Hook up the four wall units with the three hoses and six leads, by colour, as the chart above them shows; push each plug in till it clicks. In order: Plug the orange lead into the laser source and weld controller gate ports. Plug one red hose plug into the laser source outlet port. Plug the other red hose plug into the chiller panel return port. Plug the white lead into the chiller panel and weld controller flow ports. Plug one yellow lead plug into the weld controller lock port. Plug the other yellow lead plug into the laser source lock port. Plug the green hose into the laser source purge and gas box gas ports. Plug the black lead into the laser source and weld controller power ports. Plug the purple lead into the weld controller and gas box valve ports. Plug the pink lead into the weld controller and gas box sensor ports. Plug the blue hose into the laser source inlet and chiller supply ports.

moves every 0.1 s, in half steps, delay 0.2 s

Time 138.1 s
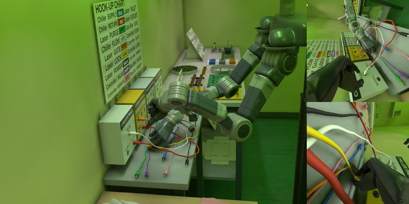C520 R481681592426567508486497401000t510534625i516556627m507543570r490540562l479540556e584637658 L483630544431571515478500402010t515471624i515434625m506456574r490460566l478461559e565636533

R506498502
R515488507m500500497r500501497l500501498
R524476511
R532464517500502497500 L503498502
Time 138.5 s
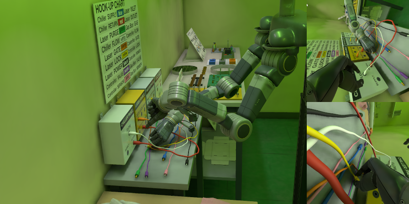C520 R482681593426567508486497401000t510534625i516555626m507543566r490540559l479540553e584637658 L483630544431571515478500402010t515471624i515434625m506456574r490460566l478461559e565636533

R539458525501504496500m500501498r500501499l500501499
R543456533502506494500
R543454536501506493500
R535442533501504493500m500501499r499501499l500501499
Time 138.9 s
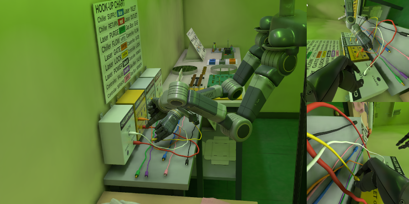C520 R489674597428569510484498401001t510534625i516555626m507544564r490541557l478541552e590642662 L483630544431571515478500402010t515471624i515434625m506456574r490460566l478461559e565636533

R526430528501504493500
R512418520501504493500
R501412516502504494500
R493414515501504496500
